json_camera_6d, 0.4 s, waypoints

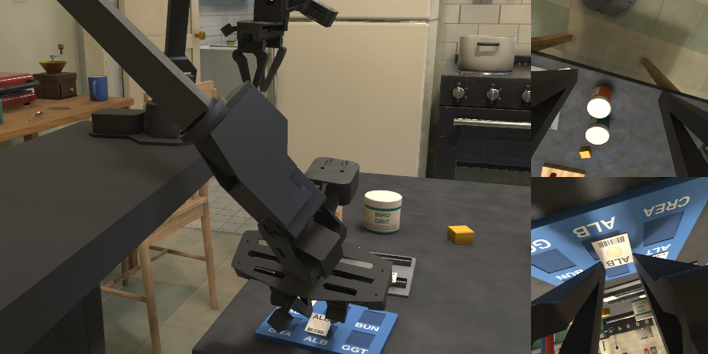R 60 143 643, 19 58 79, -92 -16 35, 23. L -9 -142 946, -5 96 29, 27 -27 92, 66. Camera 338, 0 -96 -27
{"right": {"position": [0.060, 0.143, 0.643], "rotation": [-0.330, 0.800, -0.501, -0.924, -0.164, 0.346], "gripper": 0.023}, "left": {"position": [-0.009, -0.142, 0.946], "rotation": [-0.961, -0.122, 0.248, 0.273, -0.268, 0.924], "gripper": 0.066}}

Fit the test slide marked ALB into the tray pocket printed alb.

{"right": {"position": [0.065, 0.146, 0.640], "rotation": [-0.323, 0.793, -0.516, -0.922, -0.139, 0.363], "gripper": 0.023}, "left": {"position": [-0.009, -0.142, 0.946], "rotation": [-0.961, -0.122, 0.248, 0.273, -0.268, 0.924], "gripper": 0.066}}
